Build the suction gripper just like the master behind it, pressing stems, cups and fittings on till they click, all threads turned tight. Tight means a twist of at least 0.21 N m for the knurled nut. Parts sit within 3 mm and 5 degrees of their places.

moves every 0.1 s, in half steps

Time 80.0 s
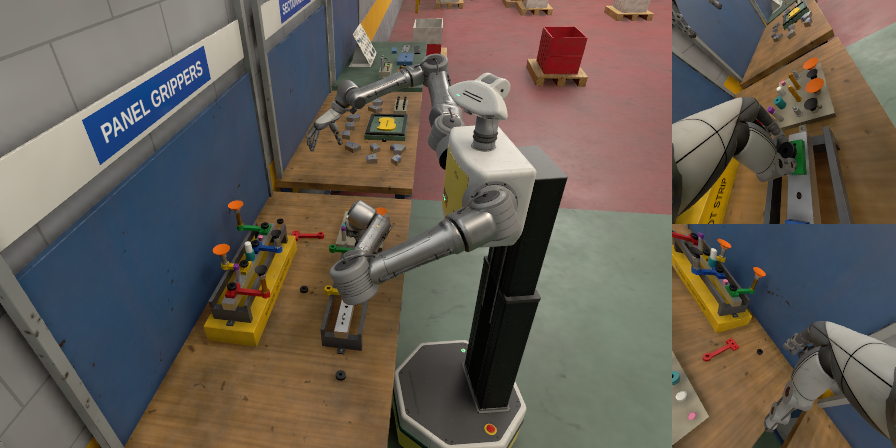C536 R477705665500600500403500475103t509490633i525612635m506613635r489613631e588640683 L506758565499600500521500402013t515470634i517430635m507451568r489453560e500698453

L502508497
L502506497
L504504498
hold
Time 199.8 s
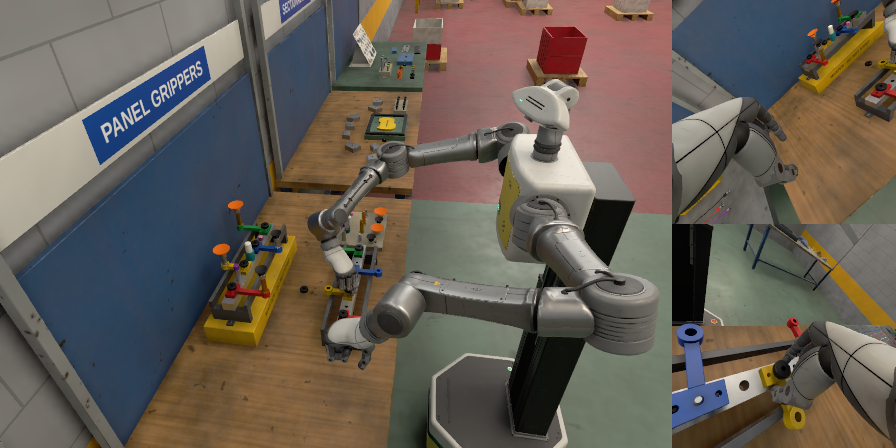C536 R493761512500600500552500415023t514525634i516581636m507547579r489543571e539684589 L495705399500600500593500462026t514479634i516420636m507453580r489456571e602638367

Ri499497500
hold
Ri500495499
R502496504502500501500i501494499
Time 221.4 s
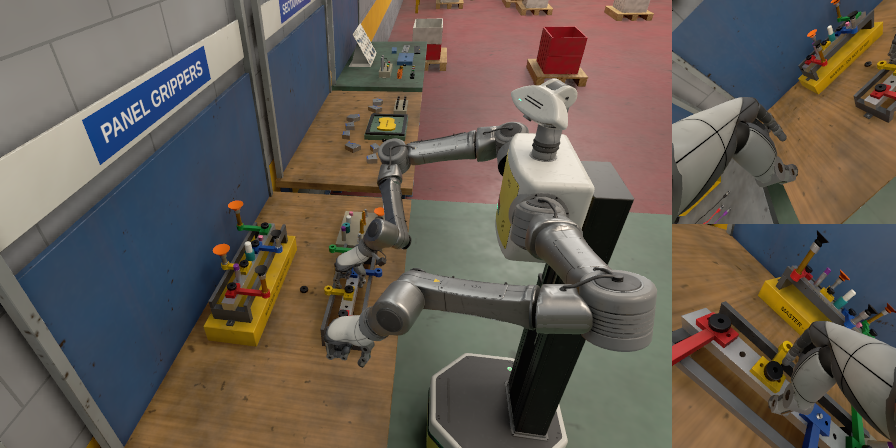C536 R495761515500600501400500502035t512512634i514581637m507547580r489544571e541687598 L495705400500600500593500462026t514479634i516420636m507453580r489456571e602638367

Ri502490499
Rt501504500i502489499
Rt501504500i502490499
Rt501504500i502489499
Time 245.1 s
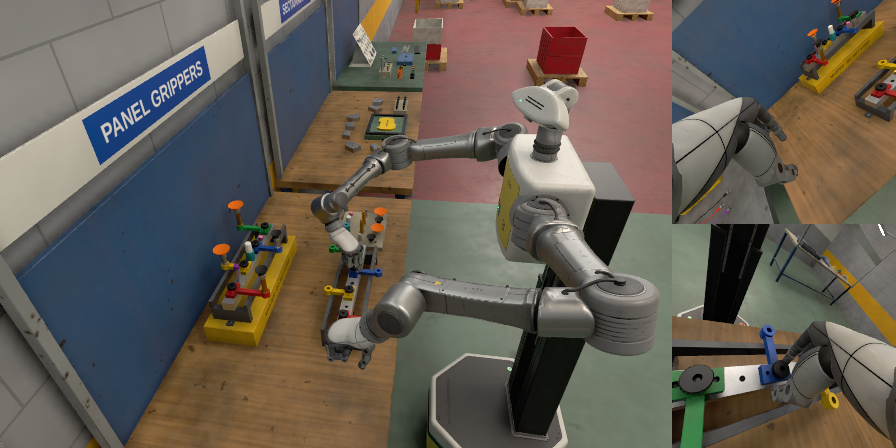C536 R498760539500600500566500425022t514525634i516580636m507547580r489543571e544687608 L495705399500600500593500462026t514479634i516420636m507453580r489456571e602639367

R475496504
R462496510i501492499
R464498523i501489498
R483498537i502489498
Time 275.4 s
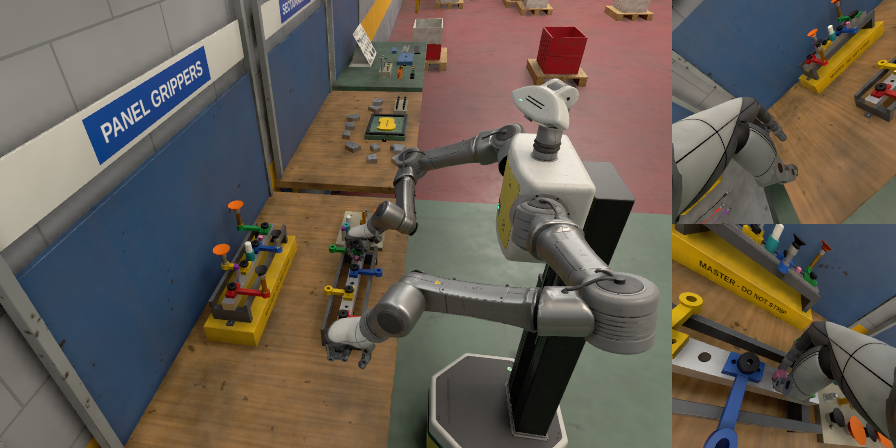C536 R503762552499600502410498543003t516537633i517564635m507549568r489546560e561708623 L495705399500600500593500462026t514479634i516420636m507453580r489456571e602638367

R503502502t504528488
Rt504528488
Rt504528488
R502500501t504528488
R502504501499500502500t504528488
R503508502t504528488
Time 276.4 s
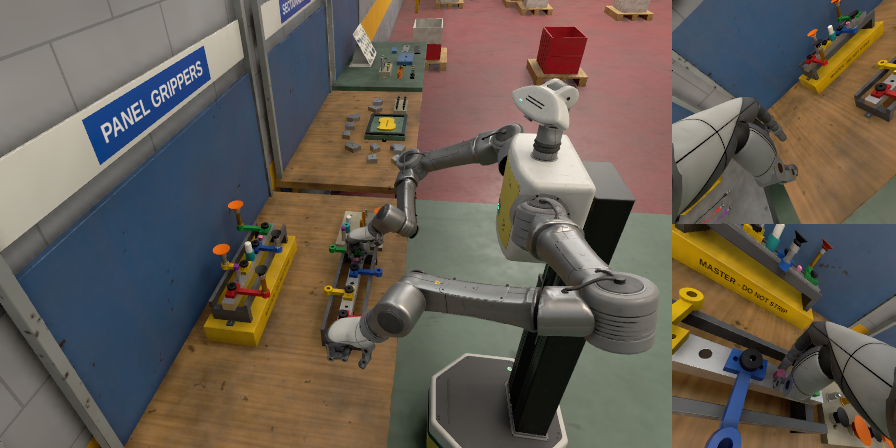C536 R503764552497600502410496543003t516537633i517564635m507549568r489546560e561710623 L495705399500600500593500462026t514479634i516420636m507453580r489456571e602638367

R503502502t504528488
Rt504528488
Rt504530487i506469485
R503508502t506540479i508460477
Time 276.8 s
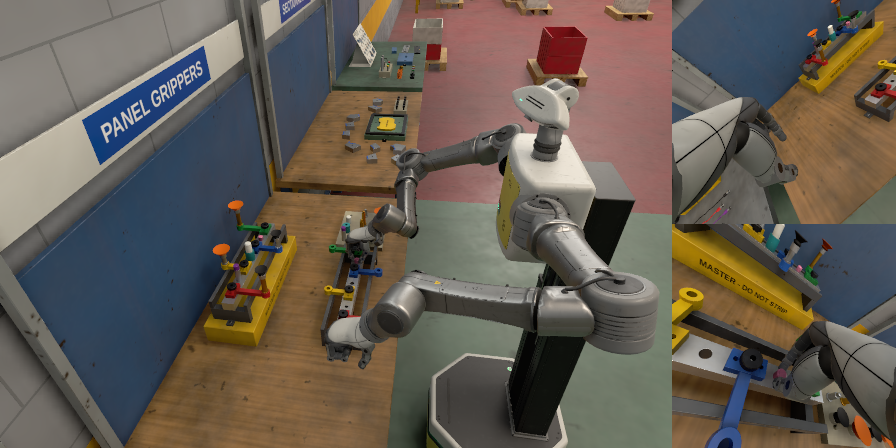C536 R503764552497600502410496542003t516537633i517564635m507549568r489546560e562710623 L495705399500600500593500462026t514479634i516420636m507453580r489456571e602638367

R503516502t506541478i509459476
R503522502t506541478
R503528502t506541478i509459475e502508497
R501532503t505541478e502508497
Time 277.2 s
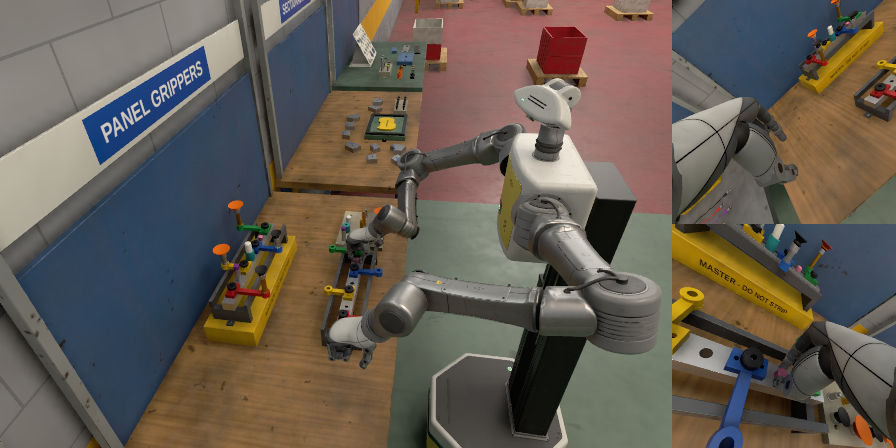C536 R503764552496600502410496543002t517539633i517565635m507548568r489546560e562710623 L496705399500600500593500462026t514479634i516420636m507453580r489456571e602638367

R501534503t505540478e503512495
R501530503t505540478e503512495
R501522503t504535483i507463481e502508497
R500516504t501515495i503483495
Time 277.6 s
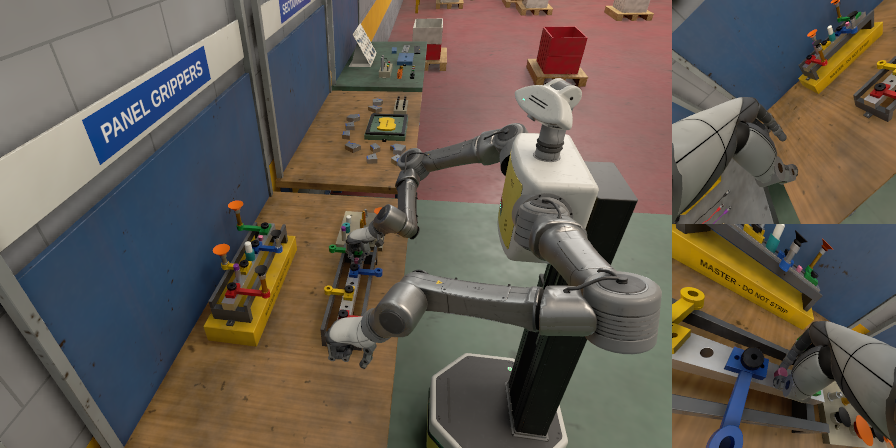C536 R503765552496600502410496542001t517539633i517566635m507548568r489546560e561710623 L496705399500600500593500462026t514479634i516420636m507453580r489456571e601638367

R501508503t500499500i500499500
R502504504i499501500
R503502502
Rt500501500i500501500
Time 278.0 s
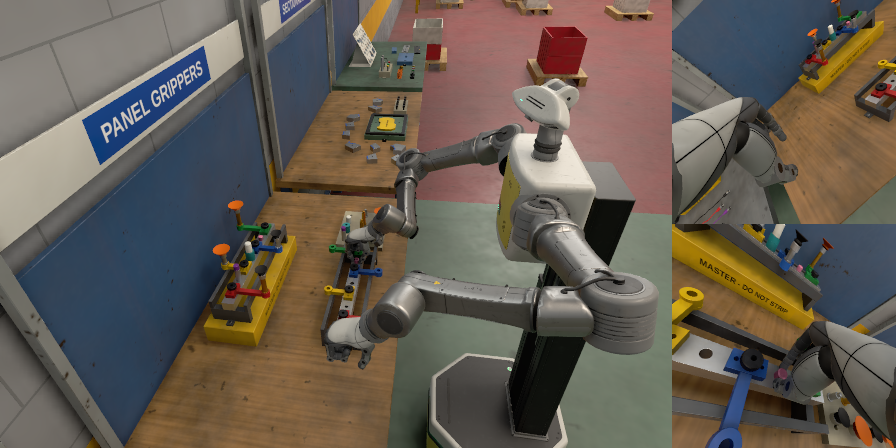C536 R503764552497600502410497542005t516536633i517567635m507548568r489546560e561710623 L495705399500600500593500462026t514479634i516420636m507453580r489456571e602638367

Rt500499500i500502500
Rt499497500i500504500
Ri500504500
Rt499496500i500502500
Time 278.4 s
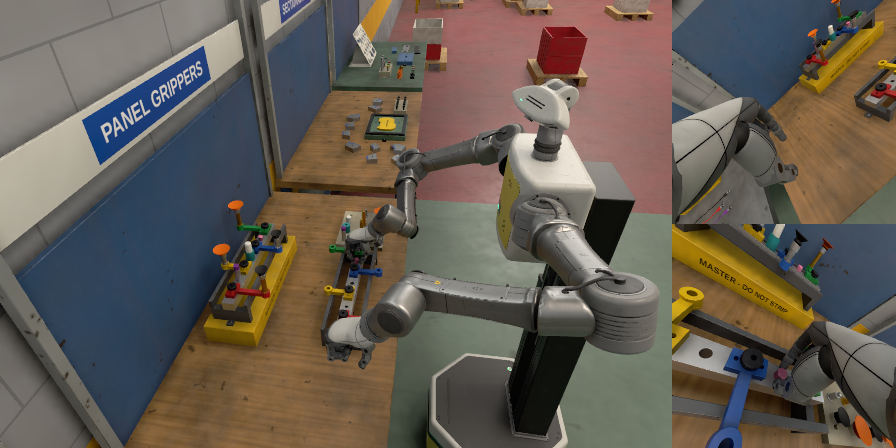C536 R503764552497600502410497543008t516535633i517571635m507548568r489546560e561710623 L495705399500600500593500462026t514479634i516420636m507453580r489456571e602638367

Ri500499500
R503500502i500498500
R503488502
R503472502
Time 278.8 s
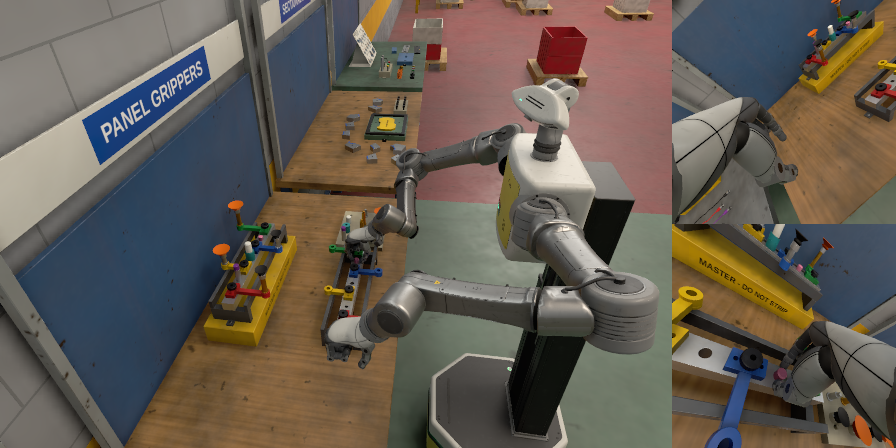C536 R503764552497600502410497543010t516533632i517570635m507548568r489546560e561710623 L495705399500600500593500462026t514479634i516420636m507453580r489456571e602638367

R510468499498500499500t500497501m500499503r500499503
R517474494498500496500i500501500m500500505r500498506
R523490492498500496500i500502500m500499508r500498508
R523502492498500496500t500499501m500499507r500498507e499502497
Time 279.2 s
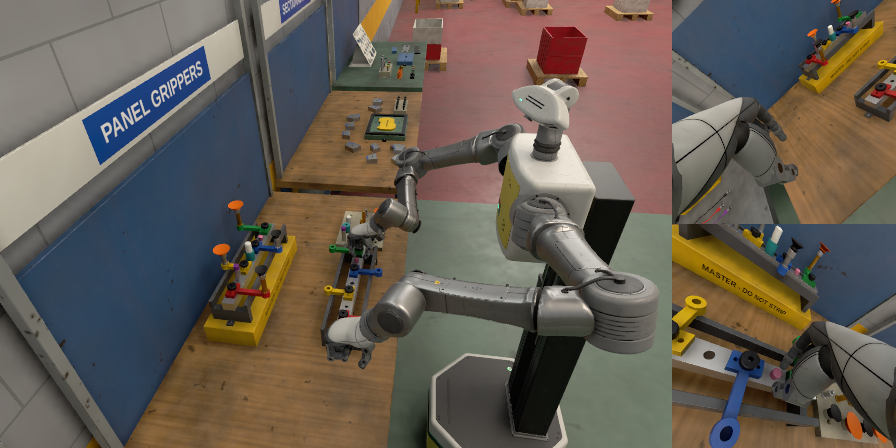C536 R506759551499600501410499543013t515530633i517571635m507548573r489544566e561709624 L495705399500600500593500462026t514479634i516420636m507453580r489456571e602638367

R516516496m500501504r500499505e500506496
R507522500i499500500m500500502e502508497
R504528500m500500502
R506536501m500500502
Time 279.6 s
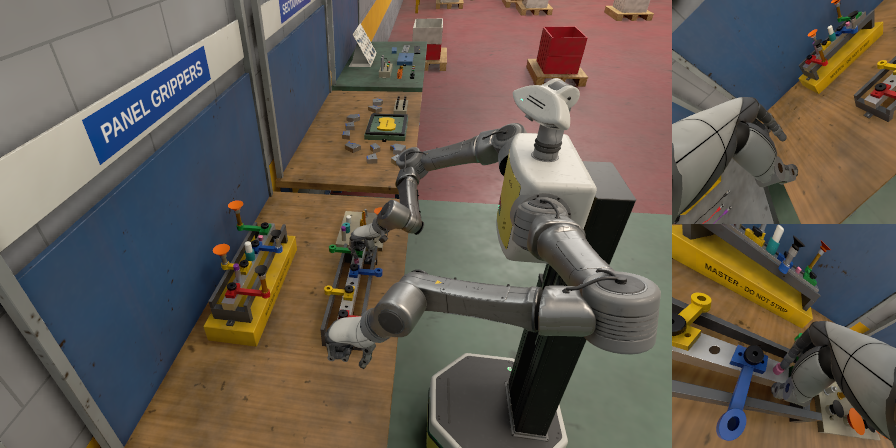C536 R507761550498600500410498543013t515529634i516572634m507547577r489543571e561709623 L495705399500600500593500462026t514479634i516420636m507453580r489456571e602638367

R505540503i500501501m500500502
R506540501i500501502m500500502
R506532501
R507520500i500503503
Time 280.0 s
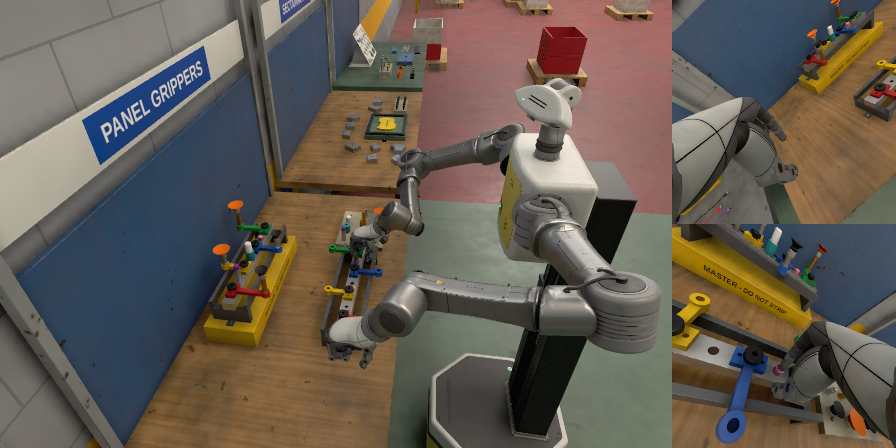C536 R507761550496600500410496543012t515529634i516570634m507547579r489543571e562710623 L496705399500600500593500462026t514479634i516420636m507453580r489456571e601638367

R506508501
R506498501498500492500i500504502
R506496501
hold
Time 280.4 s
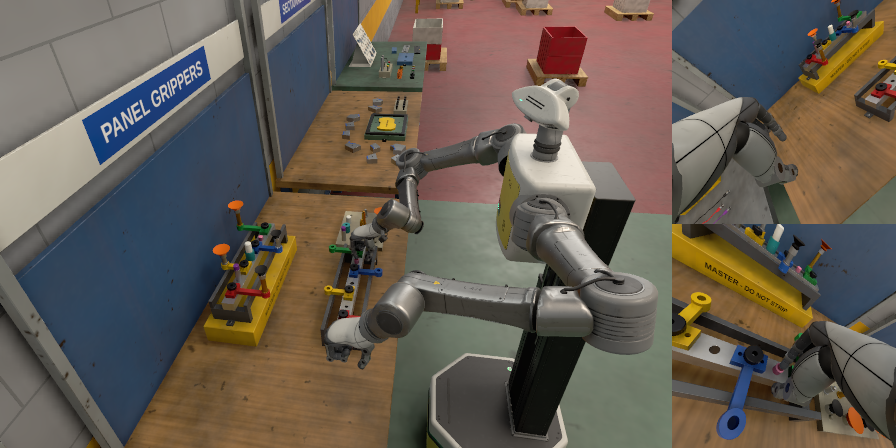C536 R508760550499600500410500543013t515529634i516572636m507547580r489543571e561710623 L495705399500600500593500462026t514479634i516420636m507453580r489456571e602638367

R503498502
Ri499502500
R501498503i499501500
R495486509t500497500i500502499
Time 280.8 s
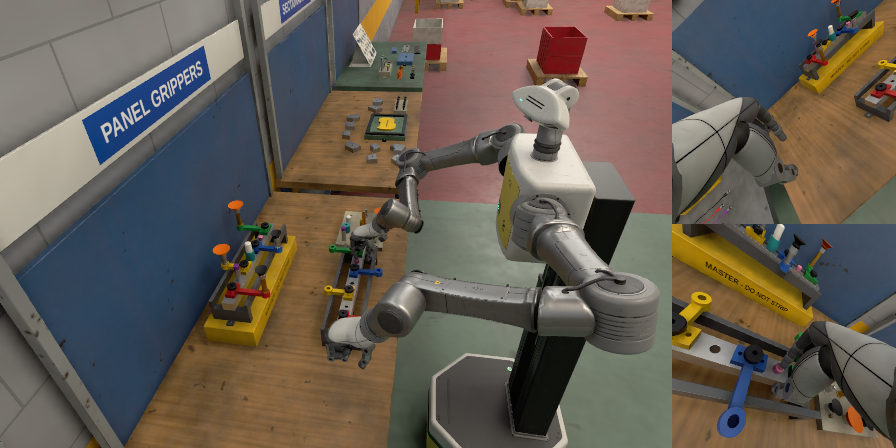C536 R508760550500600500410500543014t515529634i516574636m507547580r489543571e561709623 L495705399500600500593500462026t514479634i516420636m507453580r489456571e602638367

R486470520t499494500i500505499r500500501e495474513
R471466543500502500500t499492500i500506499e499464525
R450472566e507462536
R436482590500506500500e514464543
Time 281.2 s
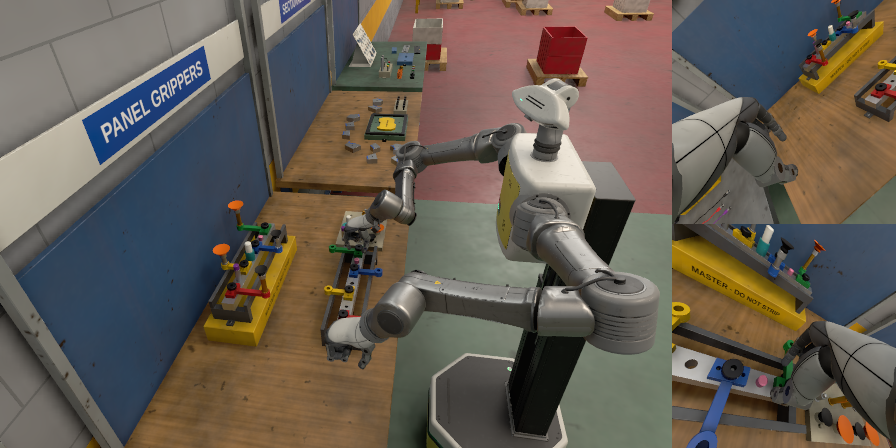C536 R501754558500600500410501544024t514522634i516579635m507547580r489543571e562703628 L495705399500600500593500462026t514479634i516420636m507453580r489456571e602638367

R433488604500508500500e519466543
R441496614499508502500e527472546
R452502620501508503500e532478544
R469510625501508503500e540484546
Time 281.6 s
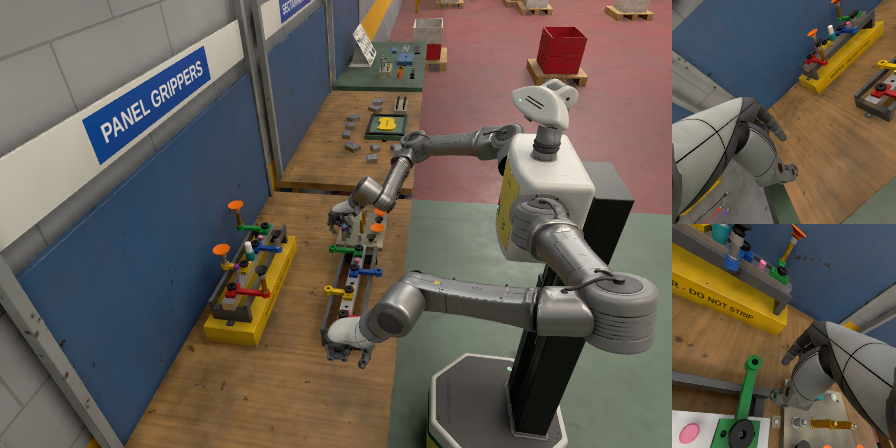C536 R488753581501600500413501549025t514521634i516580635m507547580r489543571e567697638 L495705399500600500593500462026t514479634i516420636m507453580r489456571e602638367

R487514626500508500500e546488548
R509524625500508500500e556492551
R526530619501508503500e562496549
R536534602e562498545
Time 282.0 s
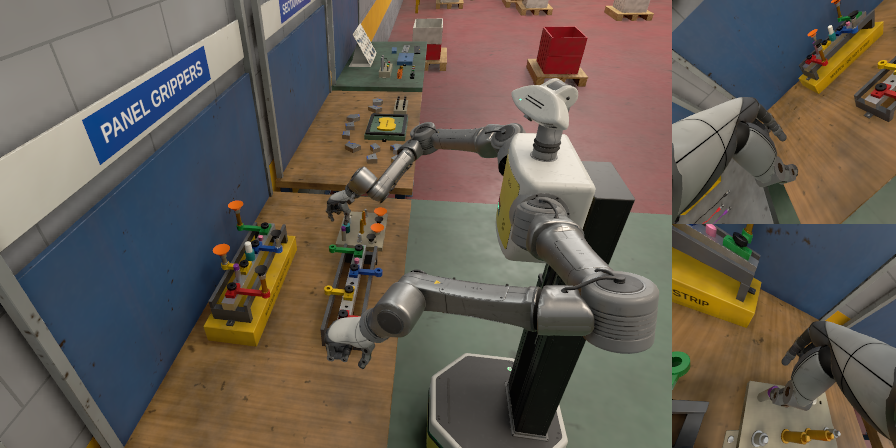C536 R488758606501600500415501553025t514521634i516580635m507547580r489543571e579694649 L495705399500600500593500462026t514479634i516420636m507453580r489456571e602638367

R540536583500504500500
R531536557500502500500
R521536535
R512526516
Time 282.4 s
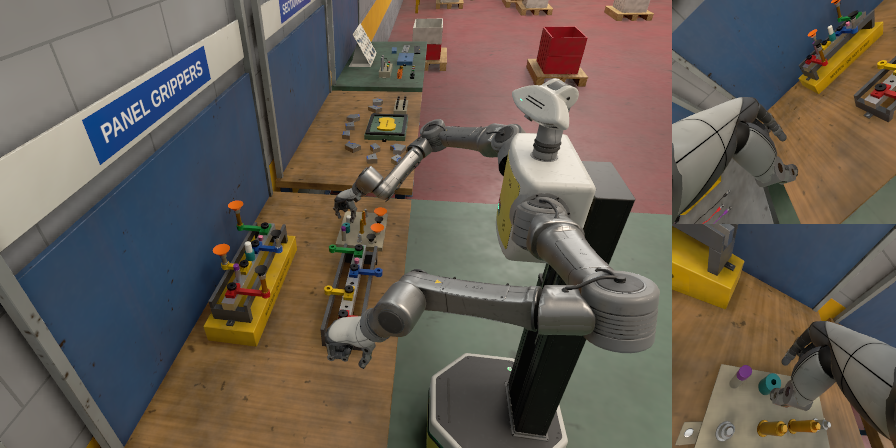C536 R494766619500600500416500555025t514521634i516580635m507547580r489543571e588695655 L495705399500600500593500462026t514479634i516420636m507453580r489456571e602638367

hold
hold
hold
hold
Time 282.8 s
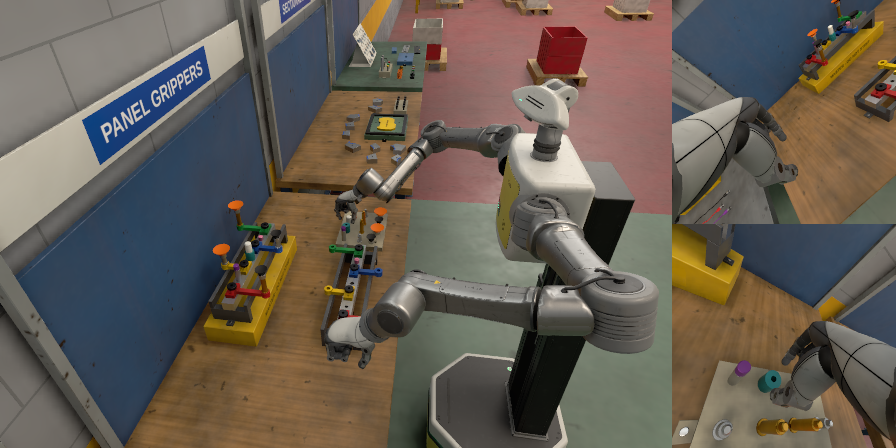C536 R494767620500600500416500555025t514521634i516580635m507547580r489543571e589696655 L495705399500600500593500462026t514479634i516420636m507453580r489456571e602638367

R502518501
R502536501502500501500
R502542501
R503536499
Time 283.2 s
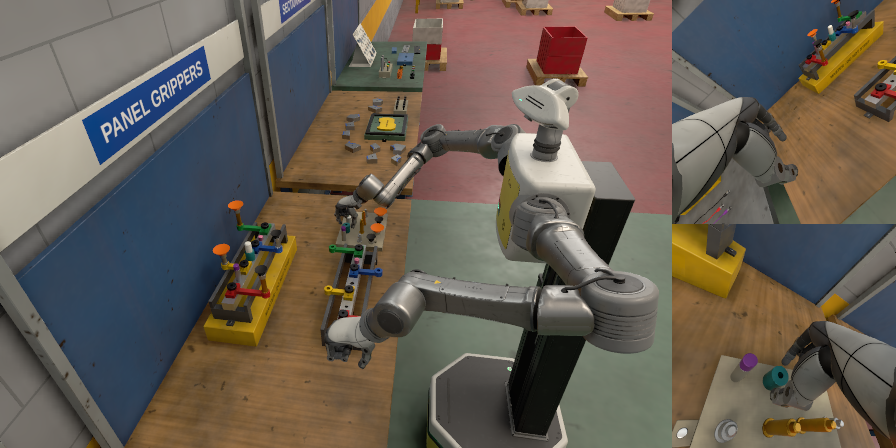C536 R494774620500600501416500555026t514521634i516580635m507547580r489543571e589700653 L495705399500600500593500462026t514479634i516420636m507453580r489456571e602638367

R502522501
hold
hold
Rt500503500i500499500
Rt501506500i500496500
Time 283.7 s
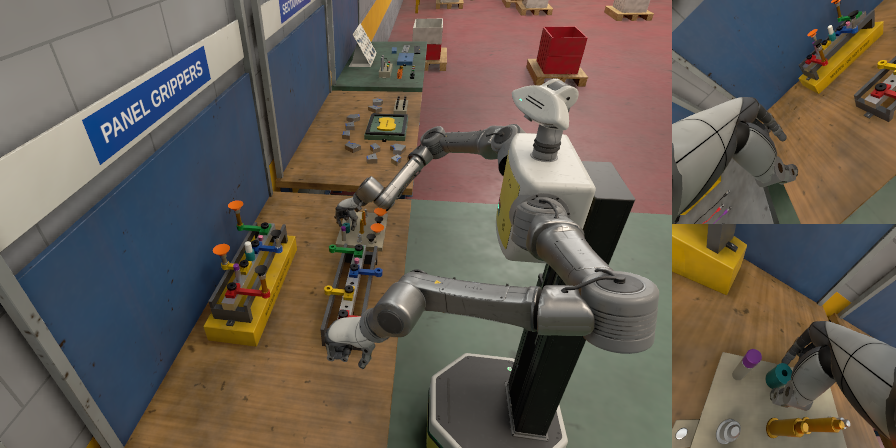C536 R494776620500600501416500555025t514522634i516580635m507547580r489543572e589702653 L495705399500600500593500462026t514479634i516420636m507453580r489456571e602638367

hold
Rt501505500i500495500
Rt501504500i500495500
Rt501504500
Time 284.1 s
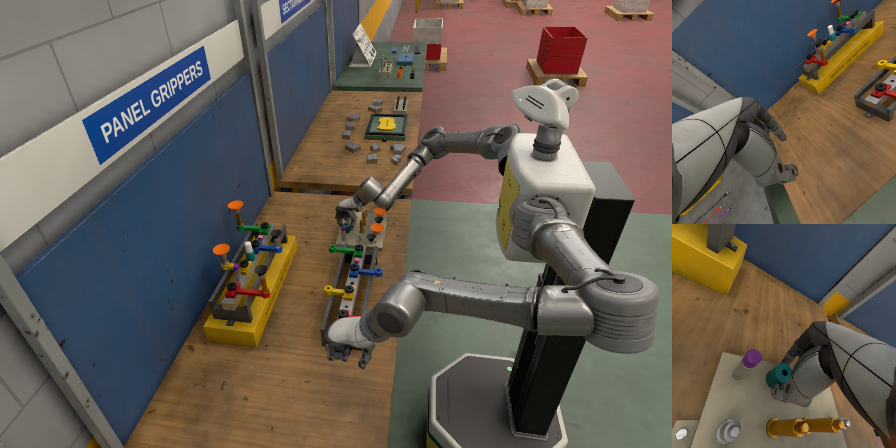C536 R494776620500600501416500555016t515528634i516575635m507547580r489543571e589702653 L495705399500600500593500462026t514479634i516420636m507453580r489456571e602638367

Rt500499500i500495500
Rt500501500i500499500
Rt501512497i502488497m500500499r500500498
Rt502525492i503478492m500500497r500500497
Rt503532488i504471488m500500496r500500497
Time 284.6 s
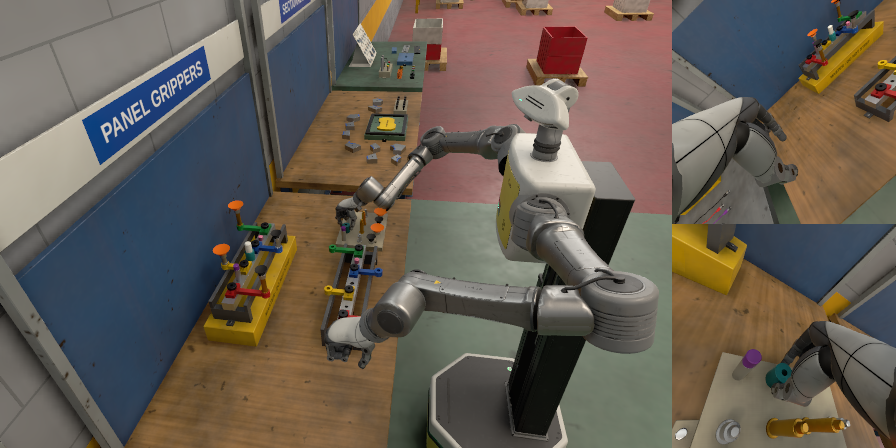C536 R494776620500600501416500555013t515530634i517571635m507547579r489543570e589702653 L495705399500600500593500462026t514479634i516420636m507453580r489456571e602638367

Rt503530489i504472489r500500497
Rt503530489i505471489m500500497r500500497
Rt503530489m500500497r500500497
Rt503530489m500500497r500500497
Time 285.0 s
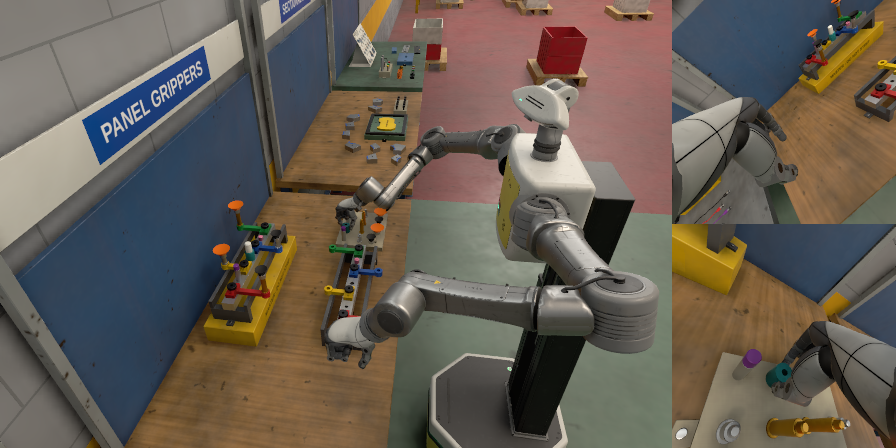C536 R494776620500600501416500555012t515530634i516571635m507547574r489543566e589702653 L495705399500600500593500462026t514479634i516420636m507453580r489456571e602638367

R503494502t503530489m500500497r500501497
R503476502t503530489m500500497r500501497e494482503
R503450499t502530489m500500497r500501497e493470508
R503422488500498500500t502530489m500500497r500501498e491456511
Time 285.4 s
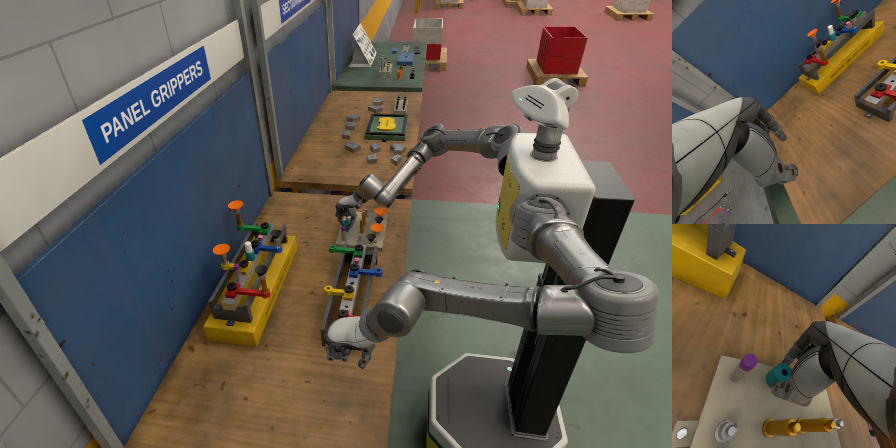C536 R494771620500600501416499555012t515530634i516571635m507547571r489544562e589698654 L495705399500600500593500462026t514479634i516420636m507453580r489456571e602638367

R503404474500494500500t502530489m500501498
R504398449500486500500t502530489m500501498r500502499
R504406426499480497500t502530489m500501499
R504422405499476497500t502530489m500501499e460466486
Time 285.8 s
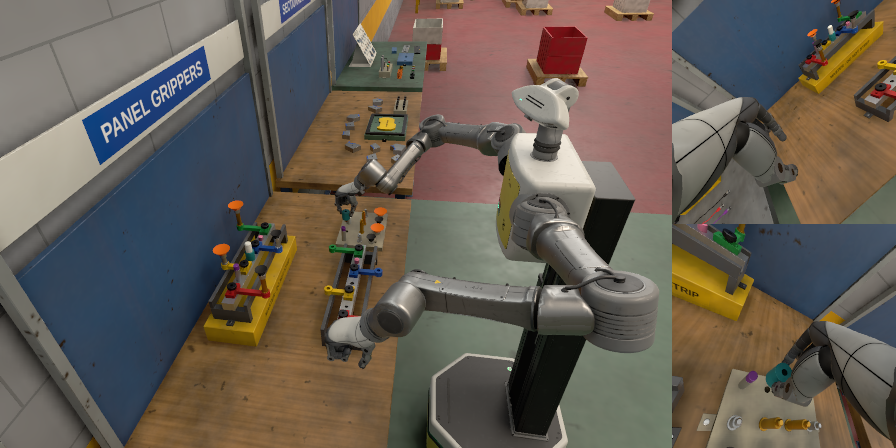C536 R495752610500600501412499547013t515530634i516571635m507548568r489546561e586689655 L495705399500600500593500462026t514479634i516420636m507453580r489456571e602638367

R504436394500474500500t502530489
R504452385500472500500t502530489
R506464381498470499500t502530489
R506476381498470499500t502530489e444502456
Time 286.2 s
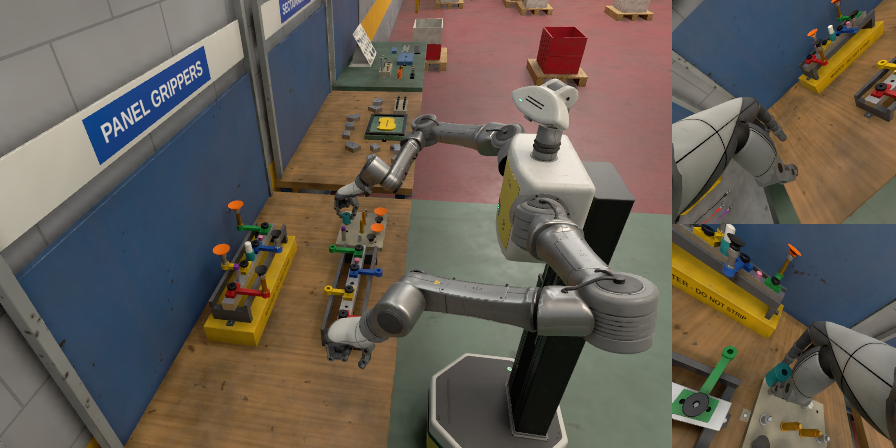C536 R495742586500600501404500529013t515530634i516571635m507549567r489547560e576687649 L495705399500600500593500462026t514479634i516420636m507453580r489456571e602638367

R507482379498470499500t502530489e444502454
R506490381500470500500t502530489e441508445
R507500379500470500500t502530489e443514439
R507506379498472499500t502530489e444518433
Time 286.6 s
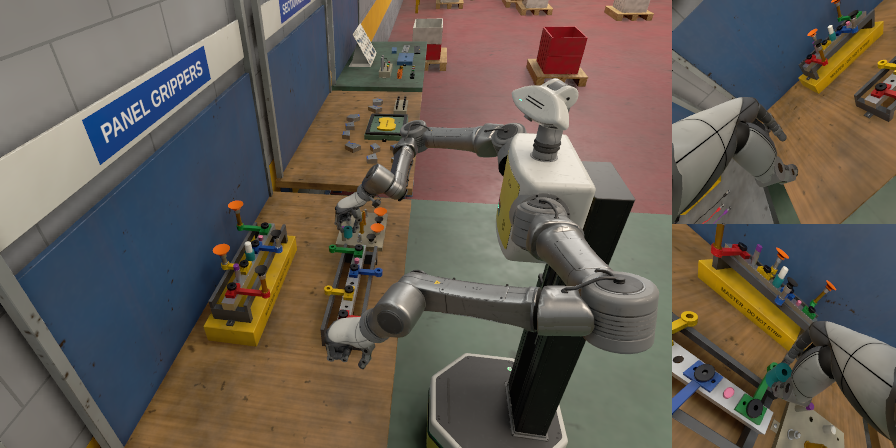C536 R496740561500600501400500508013t515530634i516571635m507549567r489547560e564689638 L495705399500600500593500462026t514479634i516420636m507453580r489456571e602638367

R506512378498474499500t502530489e445522427
R507524384498476499500t502530489e452528424
R507532388499480502500t502530489e457530422
R506542409499486502500t502530489
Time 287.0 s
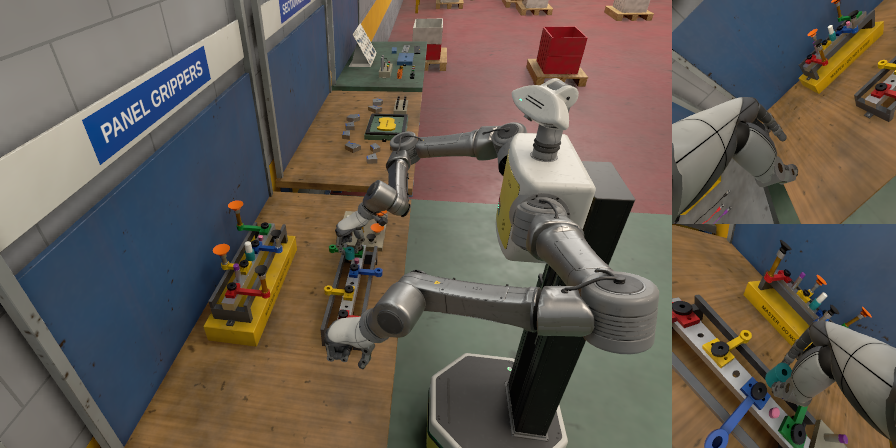C536 R497745536501600501400501490013t515531634i516571635m507549567r489547560e554693622 L495705399500600500593500462026t514479634i516420636m507453580r489456571e602638367

R506546430t502530489
R504546456497498501500t502530489
R503540479t502530489
R503524495t502530489
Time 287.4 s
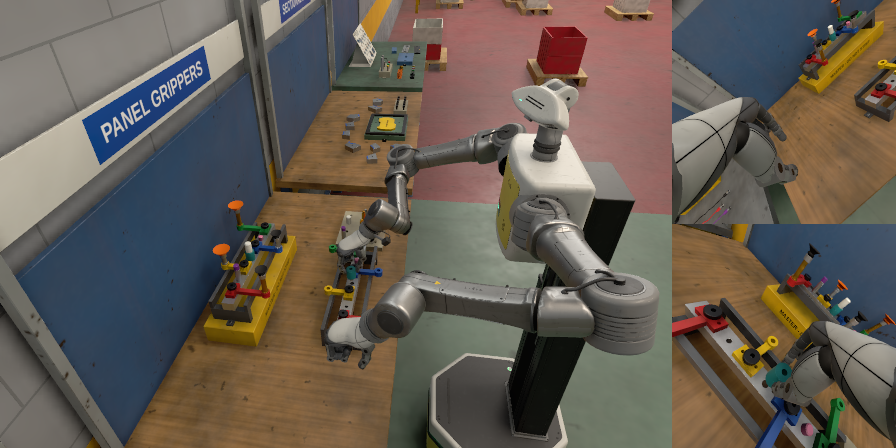C536 R497754525500600501401501487013t515531634i516571635m507549567r489547560e551701613 L495705399500600500593500462026t514479634i516420636m507453580r489456571e602638367

Rt502530489
R503498502t502530489
Rt502530489
Rt502530489
R505500503501500503500t502530489
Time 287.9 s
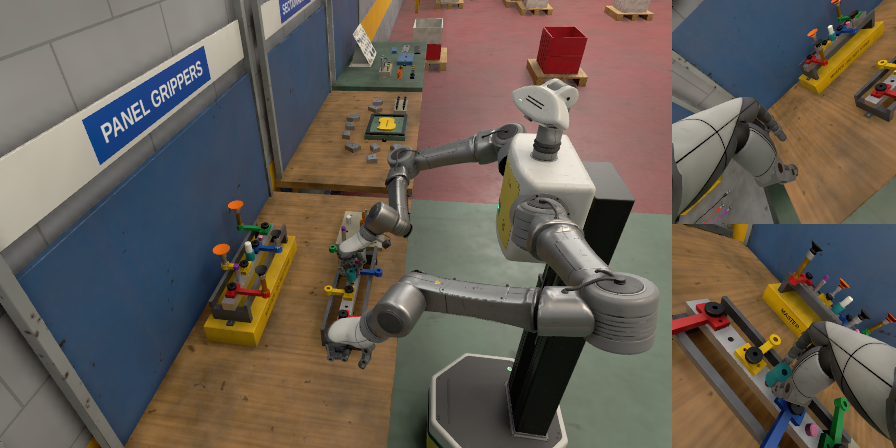C536 R498756525500600500401500487013t515530634i516571635m507549567r489547560e552702613 L495705399500600500593500462026t514479634i516420636m507453580r489456571e602638367

R507504504500500504500t502530489
R505508503t502530489
R503510502499500502500t502530489
R503510502t502530489
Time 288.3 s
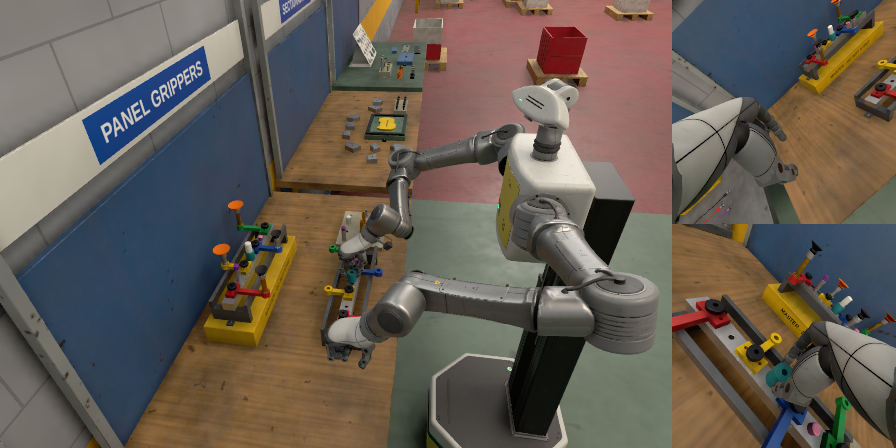C536 R498757525498600500401498487013t515530634i516571635m507549567r489547560e553704613 L495705399500600500593500462026t514479634i516420636m507453580r489456571e602638367

R503510502t502530489
R502510501t502530489
R502510501t502530489
R503510502t502530489
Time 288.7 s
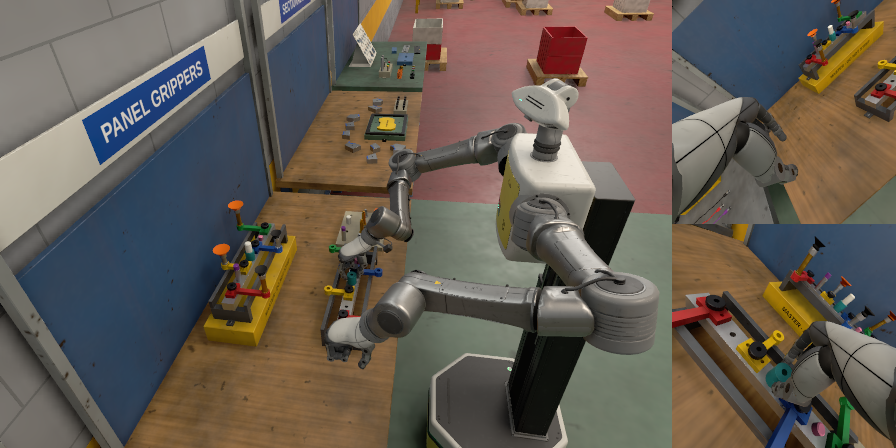C536 R498760525498600500401498487013t515531634i516571635m507549567r489547560e553705613 L495705399500600500593500462026t514479634i516420636m507453580r489456571e602638367

R503506502t502530489
Rt502530489e497496498
Rt502530489
Rt502530489
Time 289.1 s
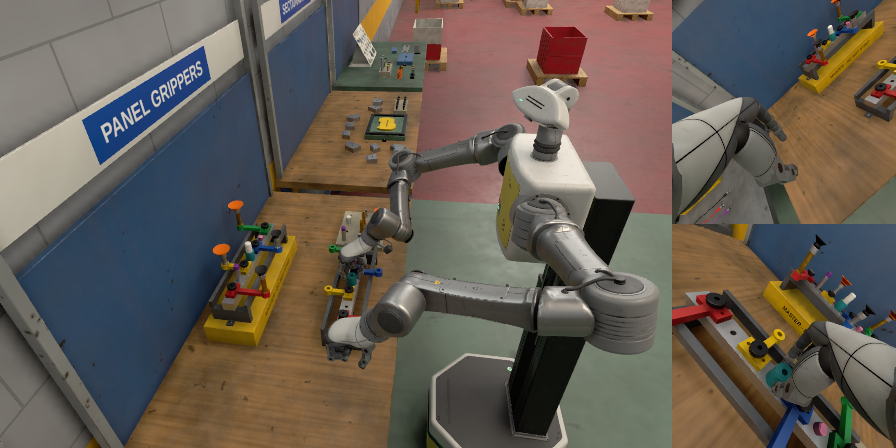C536 R498761525498600500401498487013t515531634i516571635m507549567r489547560e553705613 L495705399500600500593500462026t514479634i516420636m507453580r489456571e602638367

Rt501530489
R502506501t503541481i507461480
R502512501t504543479i508458478
R503518502t504545478i508457477
R503526502t505544479
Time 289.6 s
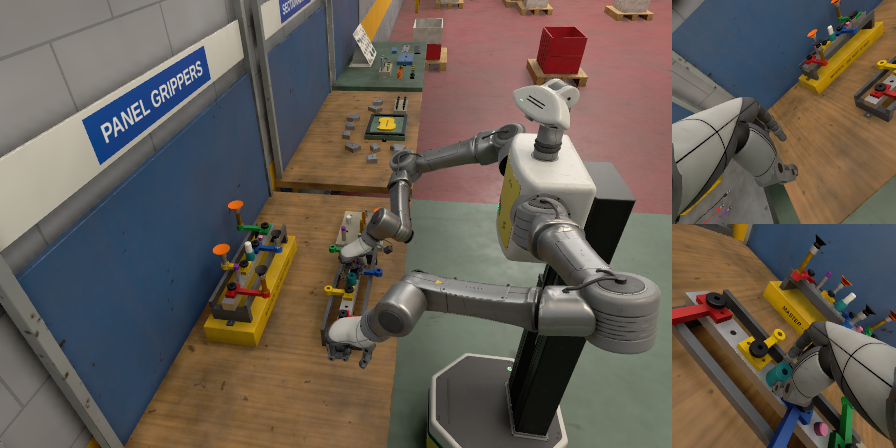C536 R498761525497600500401497487012t516532633i517572635m507549567r489547560e553706613 L495705399500600500593500462026t514479634i516420636m507453580r489456571e602638367

R502530501t506544479
R502532501t505543479i508456478
R502528501t505543479
R502520501t505542480i508458480
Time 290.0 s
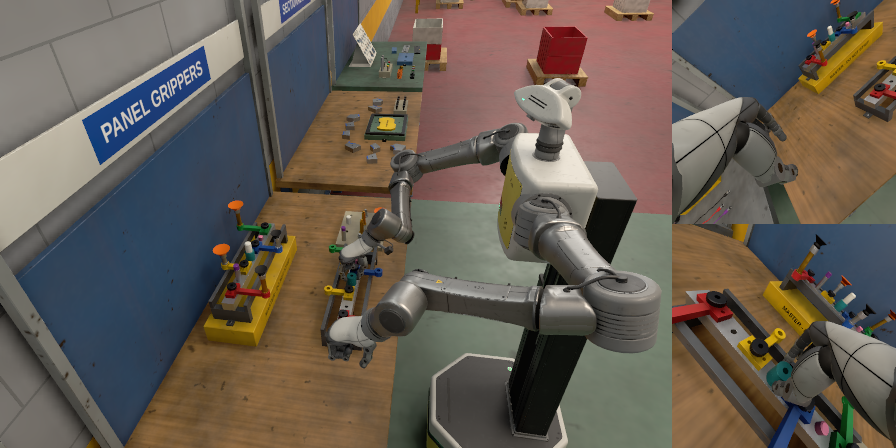C536 R498762525497600500401497487012t516532633i516572634m507549567r489547560e554706613 L496705399500600500593500462026t514479634i516420636m507453580r489456571e601638367

R502514501t502521493i503478493
R502506501t500499500i500499500
R502502501i500501500
R503500502
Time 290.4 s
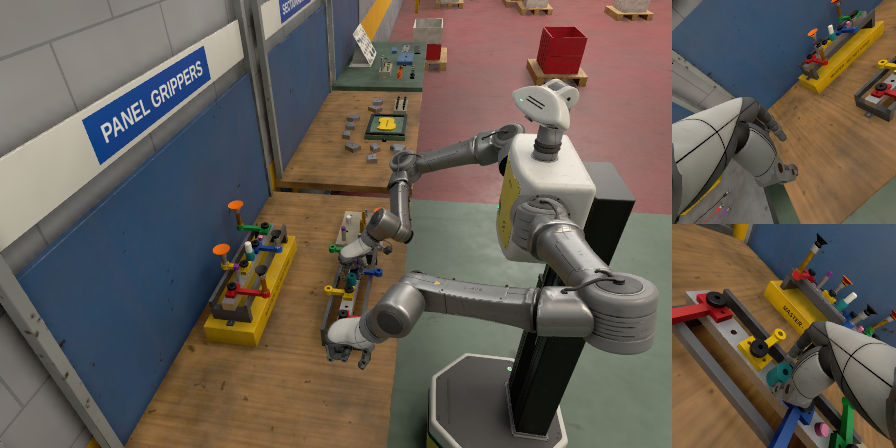C536 R498762525498600500401498487016t515529634i516573635m507549567r489547560e553706613 L495705399500600500593500462026t514479634i516420636m507453580r489456571e602638367

R503498502t500501500i500501500
Rt500501500i500501500
Rt500496499i501505500m500500501r500499501
Rt499493500i501508501m500499506r500498505
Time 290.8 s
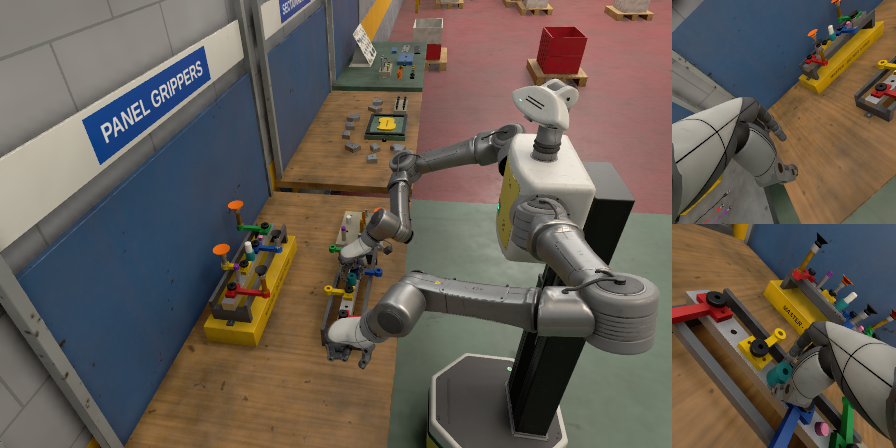C536 R498762525498600500401498487018t515528634i516576635m507549568r489546561e554706613 L495705399500600500593500462026t514479634i516420636m507453580r489456571e602638367

R502496501t499493500i500506500m500498508r500497507
R502484501t500496501i500502501m500498508r500498507
R503464502t500500501i499500500m499500508r500499506e490476501
R504452514t501504500i500496500r500500504e492466514
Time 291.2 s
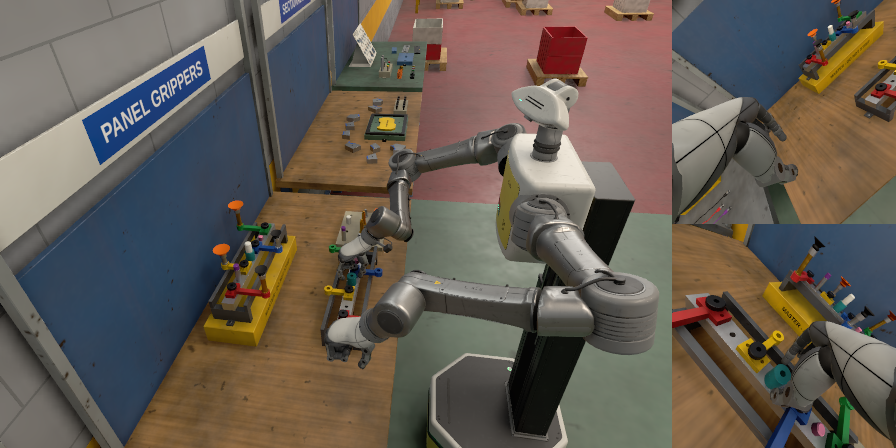C536 R498758525498600500401498487026t514522634i516581636m507547577r489543569e553704613 L495705399500600500593500462026t514479634i516420636m507453580r489456571e602638367

R504456530i500494500e499468525
R501468558e514472547
R502480589500498500500t500505499i500495499m501500500e532474572
R501490614t501518496i502483496m500500497r500500498e548472588
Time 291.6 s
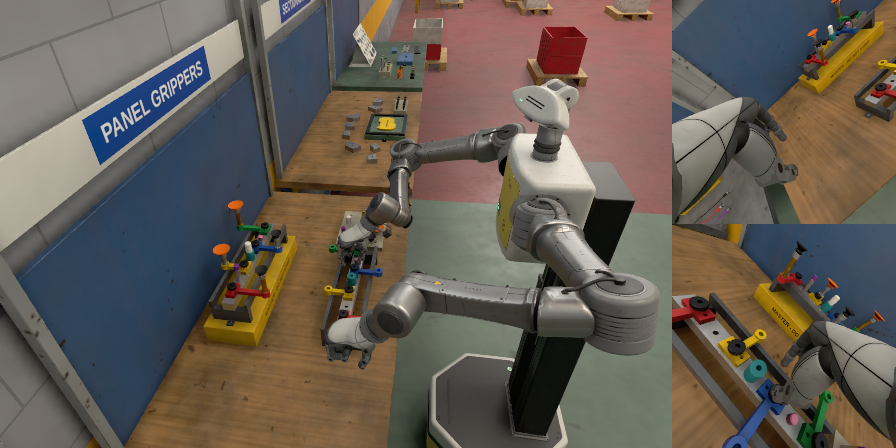C536 R498751536498600500401498487019t515526634i516576635m507547580r489543571e556698624 L495705399500600500593500462026t514479634i516420636m507453580r489456571e602638367

R500498627t500500501i500499500m500499500r500500501
R501504630499498497500t500506499i501492499m500500499r500500499
R503510631t498491502i498508502m500500502r500500501
R501512630i499506501e571470573
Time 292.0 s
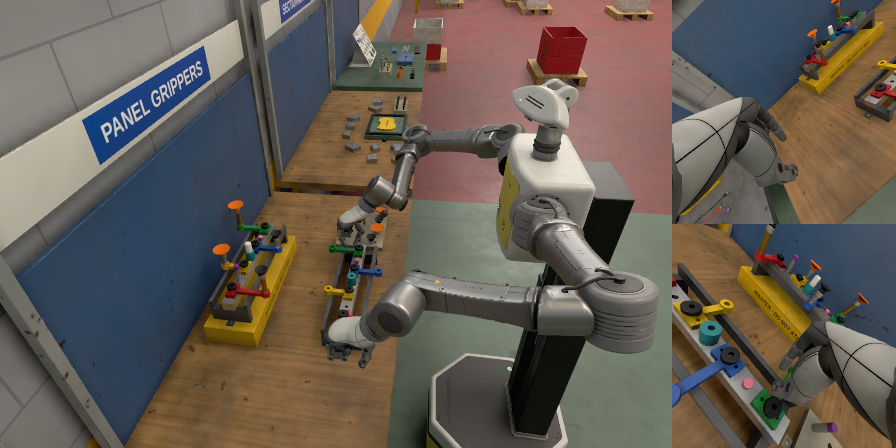C536 R498752563499600500401499485008t516533633i517568634m507547579r489543571e570693643 L495705399500600500593500462026t514479634i516420636m507453580r489456571e602638367

R501514630500498500500i499507501e569466565
R501516630e566466557
R501516630
R501518630501498498500
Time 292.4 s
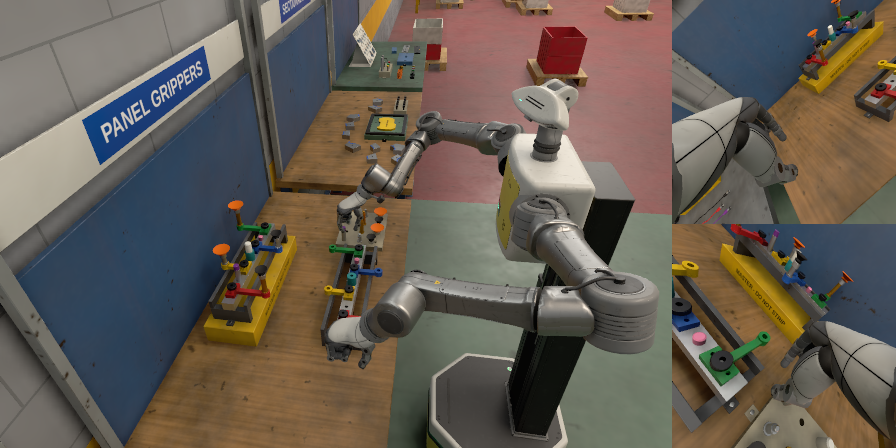C536 R497756589499600500401499484018t515527634i516575635m507547580r489543571e585686656 L495705399500600500593500462026t514479634i516420636m507453580r489456571e602638367

R501520630
R500524627
R501526626500500500500
R501524614e523476513
